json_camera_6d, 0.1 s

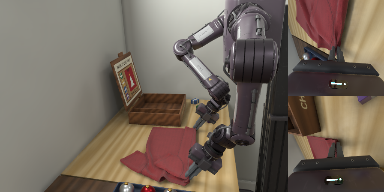R 274 161 1217, -48 76 44, 83 55 -4, 4. L 168 294 865, -49 76 42, 83 56 -3, 5. Base. Camera 604, -8 -94 -33
{"right": {"position": [0.274, 0.161, 1.217], "rotation": [0.272, -0.348, 0.897, 0.833, 0.552, -0.039], "gripper": 0.004}, "left": {"position": [0.168, 0.294, 0.865], "rotation": [0.257, -0.337, 0.906, 0.830, 0.556, -0.029], "gripper": 0.005}, "base": [0.000, 0.000, 0.000]}

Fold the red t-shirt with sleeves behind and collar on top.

{"right": {"position": [0.277, 0.162, 1.217], "rotation": [0.272, -0.348, 0.897, 0.833, 0.552, -0.038], "gripper": 0.006}, "left": {"position": [0.172, 0.293, 0.865], "rotation": [0.257, -0.337, 0.906, 0.830, 0.557, -0.029], "gripper": 0.000}, "base": [0.000, 0.000, 0.000]}
